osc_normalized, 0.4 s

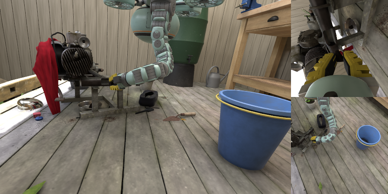R 358 -240 224, -61 -69 -38, 36 18 -92, 14. Camera 1155 -158 403, -95 12 -29, 9 99 9

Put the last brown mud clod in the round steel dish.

[-0.221, -0.208, 0.270, -0.192, 0.158, 0.198, 0.85]
